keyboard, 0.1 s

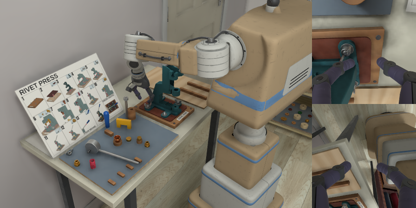R 407 755 1330, -19 97 -14, 56 -1 -83, 45, tips 0 -31 146, 0 30 146. L -54 796 1220, 15 97 19, -80 0 60, 38, tips 0 31 146, 0 -24 145. Base. Camera 853, 0 56 83, 100 0 0

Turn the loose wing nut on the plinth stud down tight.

L> a1 s9 z5 index 0 -2 0
